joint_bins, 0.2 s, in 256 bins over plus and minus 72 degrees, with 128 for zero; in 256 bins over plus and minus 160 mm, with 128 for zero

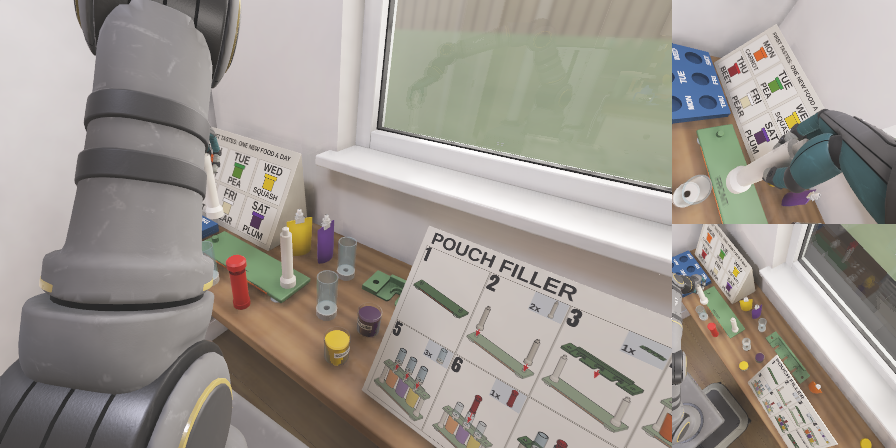R joints -25 31 35 85 -51 44 57, 432 408 275, 0 0 -100, 91 41 0, 18, tips 13 23 105, 18 54 106, 3 53 105. Torso joints 548. Base. Camera 34 -153 532, 73 45 -51, 54 -84 4

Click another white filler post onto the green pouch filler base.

128 128 128 128 128 128 128 9 128 128 128 128 128 128 128 128 128 128 125 163 124
